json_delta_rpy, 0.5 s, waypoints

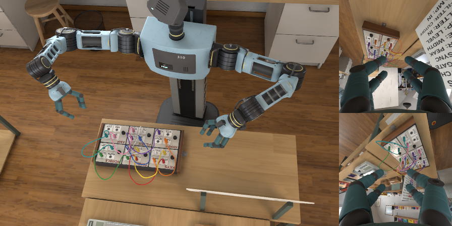R 476 -322 298, 30 53 -79, -88 47 -2, 46, tips 18 -31 131, 19 31 131, -19 31 131, -19 -31 131. L 465 225 267, 31 -59 -74, 89 46 1, 36, tips 19 26 131, 19 -26 131, -19 -26 131, -19 26 131. Base. Camera 962 290 1383, -45 -19 -87, -26 96 -8

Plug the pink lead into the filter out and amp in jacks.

{"right": {"position": {"x": 2.3, "y": -6.0, "z": 3.8}, "rotation": {"roll": -0.3, "pitch": -0.2, "yaw": -0.2}, "grip": 0.41, "thumb": {"thumb_x": 0.0, "thumb_y": 0.2, "thumb_z": 0.0}, "index": {"index_x": 0.0, "index_y": 0.4, "index_z": -0.1}, "middle": {"middle_x": 0.0, "middle_y": 0.2, "middle_z": -0.2}, "ring": {"ring_x": 0.0, "ring_y": -0.1, "ring_z": -0.1}}, "left": {"position": {"x": -0.1, "y": 0.4, "z": -0.2}, "thumb": {"thumb_x": 0.0, "thumb_y": 0.1, "thumb_z": 0.0}, "index": {"index_x": 0.0, "index_y": -0.1, "index_z": -0.1}, "middle": {"middle_x": 0.0, "middle_y": -0.1, "middle_z": -0.1}, "ring": {"ring_x": 0.0, "ring_y": 0.4, "ring_z": 0.1}}, "base": {"forward": 0.0, "left": 0.1, "turn_left": 0.0}}
